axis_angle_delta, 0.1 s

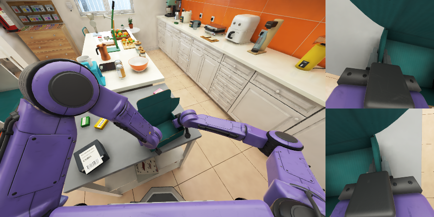R 535 -96 885, 47 22 -85, 46 -89 3, 14. L 431 98 894, 45 28 -85, 50 -87 -2, 16. Base. Head -2 49. Camera 125 -2 1497, 66 -2 -75, -3 -100 0

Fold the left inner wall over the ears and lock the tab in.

right position: 0.2 0.0 -0.7; rotation: -0.44 -0.84 -0.32 1.1; gripper: 0.9
left position: 0.2 0.0 -0.7; rotation: 0.74 0.37 0.56 1.5; gripper: 1.0
base: 0.0 0.0 0.0
